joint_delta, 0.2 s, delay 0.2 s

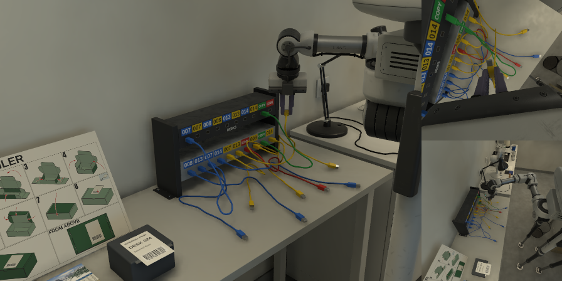R joints 79 99 -84 114 -91 91 -95, 685 -193 1006, 14 -16 -98, -76 -66 0, 13. Torso joints 665. Camera -183 848 1457, 71 -60 -38, -65 -76 -3

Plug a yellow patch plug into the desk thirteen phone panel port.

R458476496481494454227487
